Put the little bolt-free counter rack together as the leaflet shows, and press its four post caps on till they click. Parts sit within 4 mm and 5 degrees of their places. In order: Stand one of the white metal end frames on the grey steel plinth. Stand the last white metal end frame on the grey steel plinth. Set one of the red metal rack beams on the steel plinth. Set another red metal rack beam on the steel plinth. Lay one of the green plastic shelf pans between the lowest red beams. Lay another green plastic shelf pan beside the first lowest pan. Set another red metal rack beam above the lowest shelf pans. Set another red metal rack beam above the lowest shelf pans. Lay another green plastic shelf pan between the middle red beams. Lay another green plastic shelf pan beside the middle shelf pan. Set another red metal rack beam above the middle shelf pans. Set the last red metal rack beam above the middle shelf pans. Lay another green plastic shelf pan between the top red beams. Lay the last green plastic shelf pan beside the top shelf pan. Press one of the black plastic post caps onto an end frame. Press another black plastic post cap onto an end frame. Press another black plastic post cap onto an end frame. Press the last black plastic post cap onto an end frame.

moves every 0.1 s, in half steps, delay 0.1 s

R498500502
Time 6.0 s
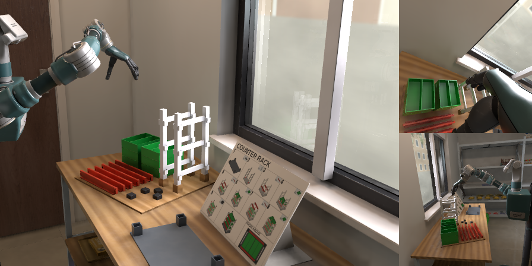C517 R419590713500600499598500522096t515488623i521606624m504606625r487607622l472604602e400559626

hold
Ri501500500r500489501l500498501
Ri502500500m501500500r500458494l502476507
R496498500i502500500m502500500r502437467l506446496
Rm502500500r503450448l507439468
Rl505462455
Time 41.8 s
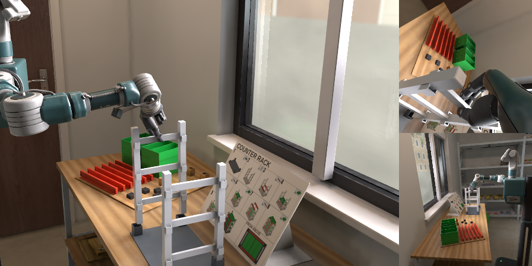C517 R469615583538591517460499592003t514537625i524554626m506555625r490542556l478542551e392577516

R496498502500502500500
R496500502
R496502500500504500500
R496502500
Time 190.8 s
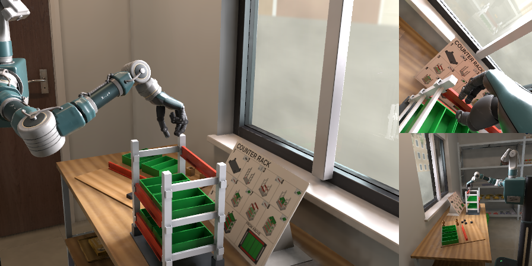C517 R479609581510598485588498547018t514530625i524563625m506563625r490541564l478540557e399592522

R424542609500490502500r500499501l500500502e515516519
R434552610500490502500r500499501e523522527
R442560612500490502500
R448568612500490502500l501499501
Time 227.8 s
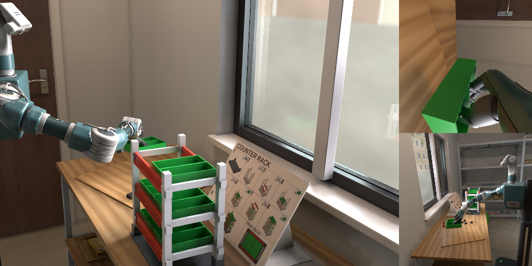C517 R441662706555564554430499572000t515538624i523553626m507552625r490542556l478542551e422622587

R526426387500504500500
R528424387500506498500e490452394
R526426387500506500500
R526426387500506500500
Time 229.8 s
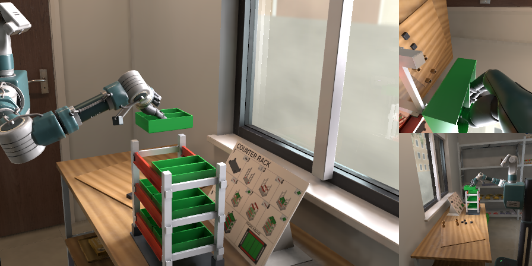C517 R474599578565563543447498585000t515538624i523553625m507552625r490543556l478542551e387593513

R522528399500506502500
R514534430498504504500
R505538470496502506500
R496536498496502506500
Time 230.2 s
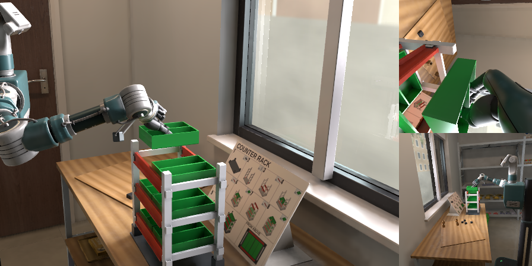C517 R478605563565564541449497586000t515538624i523552625m507552625r490543556l478542551e385594512

R494520506498502504500
R496506504
hold
hold
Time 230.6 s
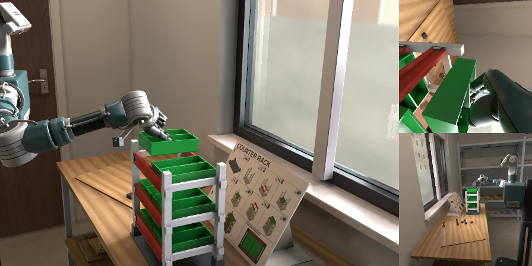C517 R478609563564566540450497586000t515538624i523552625m507552625r490543556l478542551e385595512

hold
hold
R494496504
hold
hold
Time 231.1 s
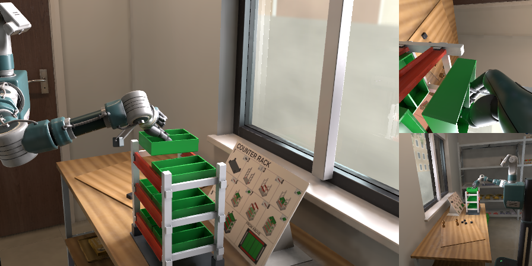C517 R478609563564566539450497586000t515538624i523552625m507552625r490543556l478542551e385595511

hold
R496502508500500502500
R494506514500500506500
R494512512
R494516506
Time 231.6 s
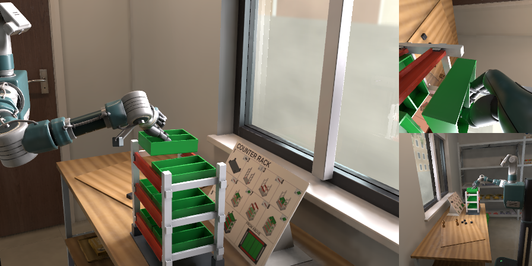C517 R477610564562567539450496586000t515538624i523552625m507552625r490543556l478542551e385595512

R496518502
R496518502
R498518502
R498516502
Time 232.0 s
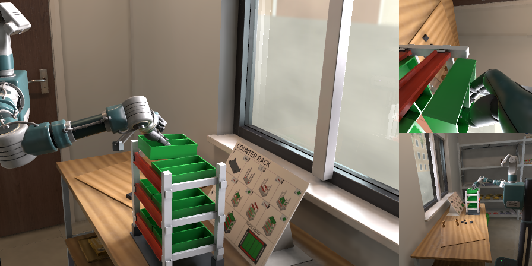C517 R477614565562568539450496586000t515538624i523552625m507552625r490543556l478542551e384596511

R502512500
R506506498500500498500
R502506498502500494500
R496510498504500490500
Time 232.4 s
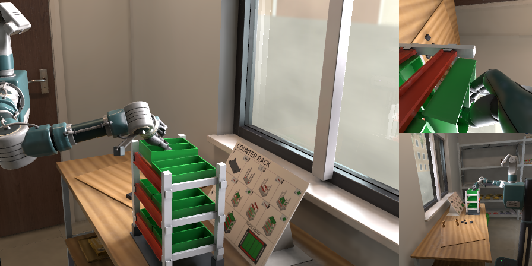C517 R478617565562568540450496586000t515538624i523552625m507552625r490543556l478542551e384597512

R494518500504500490500t499514495i499493497
R494520502
R494522506
R494518506500500498500
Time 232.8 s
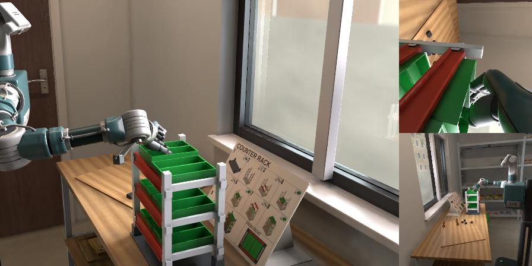C517 R478620564566563541449496586000t515538624i524552625m507552625r490543556l478542551e382597510

R494512504
hold
hold
hold
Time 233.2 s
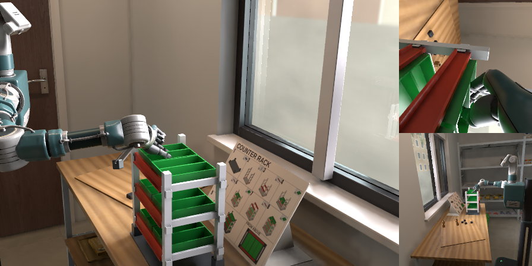C517 R477623565566562542449496586000t514538624i524552625m507552625r490543556l478542551e381598510

R498502502t500510497i499496499m499496498
Rt500502500i500499500m500499500
R498504502t500499500i500501500m500501500
R498500502t500499500i500501500m500501500
R498480502t500498500i500502500m500502500
R498452502t501501500i500499500m500499500e502488500
